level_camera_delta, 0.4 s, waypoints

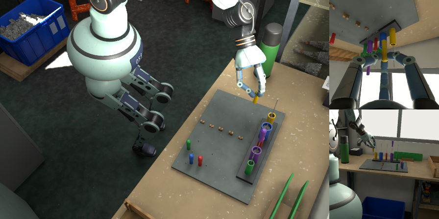R 242 747 604, 23 74 -64, 94 -34 -5, 11, tips 0 -13 147, 13 8 147, -10 6 146. Base. Camera 905, -6 80 59, 100 8 0

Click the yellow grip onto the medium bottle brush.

R504499503499497499489t500509496i489491494m507496496 B500500500
